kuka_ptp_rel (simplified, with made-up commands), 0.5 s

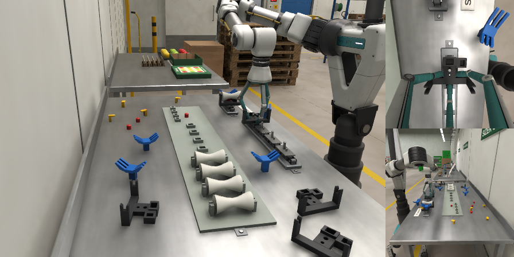R joints 120 45 -118 131 -82 73 118, 340 -129 46, -2 -3 -100, -78 63 0, 34, tips 0 -25 199, 21 12 199, -18 10 199. Torso joints 291. Base. Camera 934 832 438, -31 -88 -37, -94 33 2

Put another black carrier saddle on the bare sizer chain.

PTP_REL {A1 6.20, A2 2.74, A3 5.51, A4 -0.38, A5 9.10, A6 5.96, A7 -3.33}
GRIP(49.0)
SET_thumb({thumb_x 0.0, thumb_y -6.0, thumb_z 0.1})
SET_index({index_x 6.0, index_y 3.4, index_z 0.2})
SET_middle({middle_x -8.7, middle_y 4.7, middle_z 0.0})
